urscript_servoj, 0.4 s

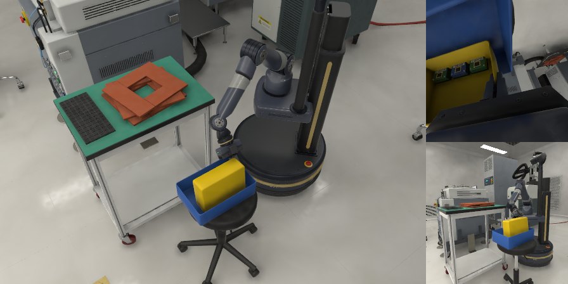R joints -65 58 66 55 54 76, 185 614 685, -50 49 -72, -70 -72 0, 4. Torso joints 286. Camera 83 1623 1962, 14 -66 -74, -98 -19 -1
servoj([-1.1318, 1.0156, 1.1462, 0.9568, 0.9386, 1.3212])
rq_move(246)
set_torso([0.286])

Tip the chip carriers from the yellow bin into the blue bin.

servoj([-1.1035, 1.0313, 1.1737, 1.0675, 0.9513, 1.2024])
rq_move(255)
